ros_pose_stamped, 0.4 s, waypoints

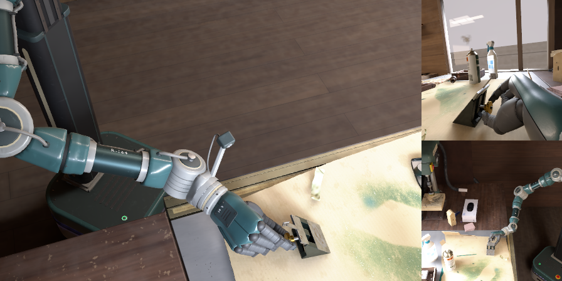R 679 -279 35, 82 22 -52, 52 -68 52, 10, tips 15 30 124, 15 64 125, 7 45 62, -11 43 56, -22 42 51. Camera 723 -685 810, -27 55 -79, 89 45 1
pose: {position: {x: 0.6794, y: -0.2786, z: 0.0354}, orientation: {x: 0.782, y: 0.387, z: 0.479, w: 0.094}}
gripper: {position: 0.0100}
thumb: {thumb_x: 0.0150, thumb_y: 0.0295, thumb_z: 0.1239}
index: {index_x: 0.0151, index_y: 0.0643, index_z: 0.1249}
middle: {middle_x: 0.0067, middle_y: 0.0447, middle_z: 0.0624}
ring: {ring_x: -0.0105, ring_y: 0.0426, ring_z: 0.0556}
little: {little_x: -0.0219, little_y: 0.0420, little_z: 0.0507}

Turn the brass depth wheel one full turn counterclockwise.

pose: {position: {x: 0.6798, y: -0.2788, z: 0.0356}, orientation: {x: 0.765, y: 0.398, z: 0.490, w: 0.127}}
gripper: {position: 0.0116}
thumb: {thumb_x: 0.0150, thumb_y: 0.0285, thumb_z: 0.1239}
index: {index_x: 0.0151, index_y: 0.0654, index_z: 0.1249}
middle: {middle_x: 0.0067, middle_y: 0.0447, middle_z: 0.0623}
ring: {ring_x: -0.0108, ring_y: 0.0429, ring_z: 0.0553}
little: {little_x: -0.0211, little_y: 0.0410, little_z: 0.0516}
